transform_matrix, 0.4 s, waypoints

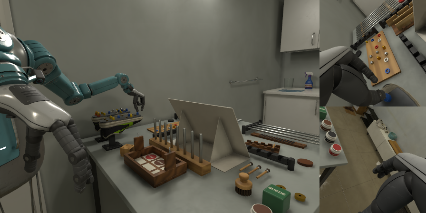R 409 -8 274, 0 0 -100, 100 0 0, 96, tips 15 -12 123, 21 106 124, 4 106 125. L 111 801 195, 1 1 -100, -37 -93 -1, 9, tips 15 -30 124, 15 -64 126, 6 -44 74. Base. Camera 660 -181 416, -38 91 -18, 92 38 -4
right matrix: 0.000 1.000 0.000 0.409 1.000 0.000 0.004 -0.008 0.004 0.000 -1.000 0.274; gripper: 0.096; thumb: 0.015 -0.012 0.123; index: 0.021 0.106 0.124; middle: 0.004 0.106 0.125
left matrix: 0.931 -0.365 0.007 0.111 -0.365 -0.931 0.006 0.801 0.005 -0.008 -1.000 0.195; gripper: 0.009; thumb: 0.015 -0.030 0.124; index: 0.015 -0.064 0.126; middle: 0.006 -0.044 0.074
base: 0.000 0.000 0.000

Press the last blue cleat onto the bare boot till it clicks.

right matrix: -0.001 1.000 -0.001 0.409 1.000 0.001 0.000 -0.005 0.000 -0.001 -1.000 0.274
left matrix: 0.933 -0.361 0.000 0.109 -0.361 -0.933 0.002 0.803 -0.001 -0.002 -1.000 0.184; thumb: 0.015 -0.030 0.125; index: 0.015 -0.063 0.126
